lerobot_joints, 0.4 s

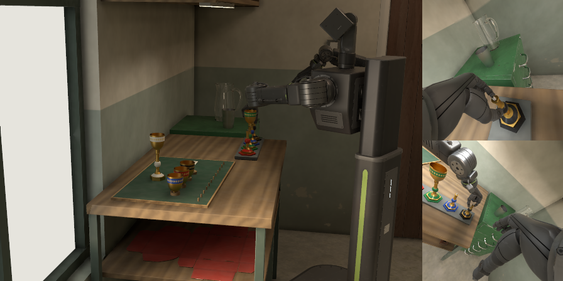R joints 143 88 -123 123 -91 70 -159, 441 -340 1029, 0 0 -100, 97 26 0, 81, tips 13 -10 103, 18 89 104, 3 90 105, -11 90 102, -24 88 86. L joints 80 -9 -87 51 60 -53 53, 616 -180 871, -6 -20 -98, -95 31 0, 13, tips 13 -21 104, 13 -58 106, 6 -35 60, -9 -34 54, -19 -34 48. Torso joints 648. Base. Camera -925 1950 1394, 63 -74 -23, -76 -65 1
{"right_j1.pos": 142.5, "right_j2.pos": 87.9, "right_j3.pos": -123.4, "right_j4.pos": 122.7, "right_j5.pos": -91.2, "right_j6.pos": 70.3, "right_j7.pos": -158.6, "right_grip.pos": 100, "right_thumb_x.pos": 12.6, "right_thumb_y.pos": -10.4, "right_thumb_z.pos": 103.3, "right_index_x.pos": 17.7, "right_index_y.pos": 89.0, "right_index_z.pos": 104.3, "right_middle_x.pos": 3.3, "right_middle_y.pos": 89.6, "right_middle_z.pos": 105.3, "right_ring_x.pos": -10.5, "right_ring_y.pos": 89.9, "right_ring_z.pos": 102.2, "right_little_x.pos": -23.7, "right_little_y.pos": 87.8, "right_little_z.pos": 85.8, "left_j1.pos": 80.4, "left_j2.pos": -8.6, "left_j3.pos": -86.9, "left_j4.pos": 51.3, "left_j5.pos": 59.5, "left_j6.pos": -53.5, "left_j7.pos": 53.3, "left_grip.pos": 16, "left_thumb_x.pos": 12.6, "left_thumb_y.pos": -20.9, "left_thumb_z.pos": 104.2, "left_index_x.pos": 12.8, "left_index_y.pos": -57.9, "left_index_z.pos": 105.6, "left_middle_x.pos": 5.8, "left_middle_y.pos": -35.2, "left_middle_z.pos": 59.6, "left_ring_x.pos": -8.6, "left_ring_y.pos": -33.5, "left_ring_z.pos": 54.5, "left_little_x.pos": -18.6, "left_little_y.pos": -33.9, "left_little_z.pos": 48.3, "t1.pos": 647.8, "forward.pos": 0.0, "left.pos": 0.0, "turn_left.pos": 0.0}

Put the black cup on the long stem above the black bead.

{"right_j1.pos": 142.6, "right_j2.pos": 87.9, "right_j3.pos": -123.3, "right_j4.pos": 122.6, "right_j5.pos": -91.0, "right_j6.pos": 70.5, "right_j7.pos": -158.6, "right_grip.pos": 100, "right_thumb_x.pos": 12.5, "right_thumb_y.pos": -10.3, "right_thumb_z.pos": 103.3, "right_index_x.pos": 17.8, "right_index_y.pos": 89.0, "right_index_z.pos": 104.3, "right_middle_x.pos": 3.3, "right_middle_y.pos": 89.6, "right_middle_z.pos": 105.3, "right_ring_x.pos": -10.6, "right_ring_y.pos": 89.9, "right_ring_z.pos": 102.2, "right_little_x.pos": -23.7, "right_little_y.pos": 87.8, "right_little_z.pos": 85.8, "left_j1.pos": 86.0, "left_j2.pos": -5.8, "left_j3.pos": -86.0, "left_j4.pos": 55.1, "left_j5.pos": 64.2, "left_j6.pos": -57.3, "left_j7.pos": 52.6, "left_grip.pos": 16, "left_thumb_x.pos": 12.6, "left_thumb_y.pos": -20.8, "left_thumb_z.pos": 104.1, "left_index_x.pos": 12.0, "left_index_y.pos": -57.7, "left_index_z.pos": 105.5, "left_middle_x.pos": 4.8, "left_middle_y.pos": -36.2, "left_middle_z.pos": 60.9, "left_ring_x.pos": -8.6, "left_ring_y.pos": -33.6, "left_ring_z.pos": 55.1, "left_little_x.pos": -17.5, "left_little_y.pos": -33.7, "left_little_z.pos": 49.6, "t1.pos": 646.5, "forward.pos": 0.0, "left.pos": -0.2, "turn_left.pos": 0.0}
